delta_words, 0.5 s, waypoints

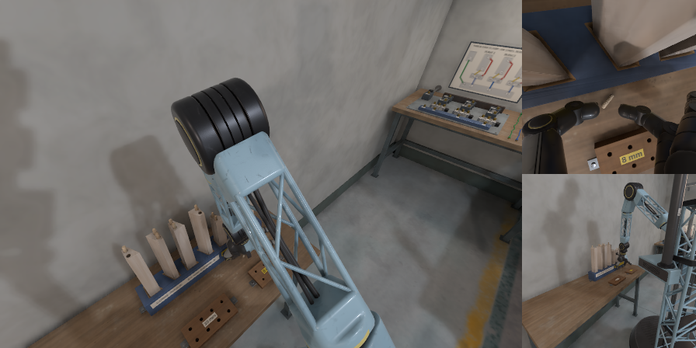R -70 877 559, 0 95 30, 88 -14 45, 28, tips 0 -27 158, 30 125 157, 0 25 161, -30 125 157. Base. Camera 908, 0 64 77, 100 0 0

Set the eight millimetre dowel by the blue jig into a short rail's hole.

R right 1 down 27 near 1 tipaway 0 open 1t500500500i500501500m500500500r500500500 B500500500
